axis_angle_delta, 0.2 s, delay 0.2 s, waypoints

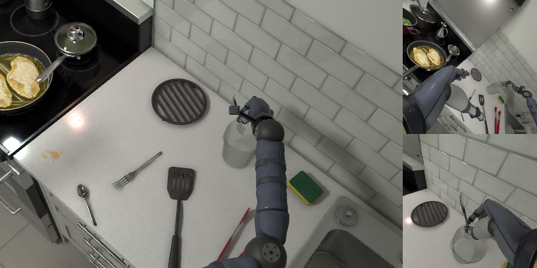R 666 -554 1155, 28 29 -92, 90 -42 14, 0, tips 15 38 124, 16 55 126, 6 45 63, -10 43 56, -22 42 50. L 540 113 1337, -11 -95 -29, -97 4 25, 96, tips 15 12 123, 21 -106 124, 4 -106 125, -13 -107 122, -28 -104 102. Camera -71 -250 2300, 50 -14 -85, -7 -99 12

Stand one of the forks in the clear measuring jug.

right position: 0.1 0.1 -8.3; gripper: 0.1; thumb: 0.1 0.9 -0.3; index: 0.1 -0.9 -0.3; middle: 0.0 0.0 0.0; ring: 0.0 0.0 0.0; little: 0.0 0.0 0.0
left position: 0.0 0.0 0.0
